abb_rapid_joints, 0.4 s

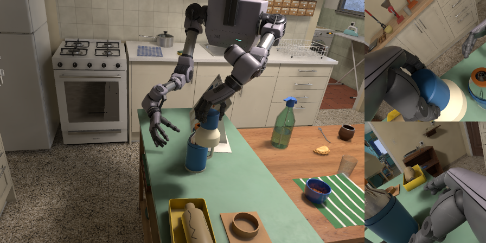R joints 25 -5 68 57 -52 2, 631 -30 938, 2 89 -45, 100 0 4, 96, tips 15 -13 123, 26 104 125, 5 106 125, -16 106 122, -40 103 103. L joints 63 -2 51 28 -90 -47, 715 162 1122, 0 0 -100, -57 82 0, 58, tips 15 -11 124, 24 -83 126, 5 -84 126, -13 -77 122, -34 -77 109. Torso joints 556. Base. Camera 1611 451 1582, -81 -36 -46, -44 89 8
T_ROB_R: MoveAbsJ [24.5,-5.0,68.4,57.2,-51.7,1.8], vmax, fine, tool0;
T_ROB_R: g_MoveTo 96.0;
T_ROB_R: Set_thumb [15.0,-12.6,122.9];
T_ROB_R: Set_index [25.8,104.3,124.8];
T_ROB_R: Set_middle [5.0,106.4,124.9];
T_ROB_R: Set_ring [-16.1,106.5,121.8];
T_ROB_R: Set_little [-39.9,102.6,102.8];
T_ROB_L: MoveAbsJ [62.5,-2.2,51.5,27.7,-89.9,-47.3], vmax, fine, tool0;
T_ROB_L: g_MoveTo 58.2;
T_ROB_L: Set_thumb [14.9,-10.6,124.2];
T_ROB_L: Set_index [23.8,-83.2,125.6];
T_ROB_L: Set_middle [5.0,-84.3,125.6];
T_ROB_L: Set_ring [-13.4,-76.8,121.7];
T_ROB_L: Set_little [-34.3,-76.9,109.2];
Set_torso [555.6];
Set_base [0.0,0.0,0.0];

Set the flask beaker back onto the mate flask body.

T_ROB_R: MoveAbsJ [24.9,-6.2,66.1,57.2,-50.1,3.3], vmax, fine, tool0;
T_ROB_R: Set_thumb [14.7,-13.0,122.8];
T_ROB_R: Set_index [26.0,105.8,125.0];
T_ROB_R: Set_ring [-15.9,105.6,121.5];
T_ROB_R: Set_little [-39.5,102.3,103.2];
T_ROB_L: MoveAbsJ [63.7,-8.8,53.6,26.6,-94.8,-48.8], vmax, fine, tool0;
T_ROB_L: g_MoveTo 43.7;
T_ROB_L: Set_thumb [17.9,-34.6,121.2];
T_ROB_L: Set_index [22.8,-68.0,124.2];
T_ROB_L: Set_middle [5.0,-75.4,124.3];
T_ROB_L: Set_ring [-13.7,-76.9,121.6];
T_ROB_L: Set_little [-33.9,-76.8,109.2];
Set_base [0.0,0.2,0.0];
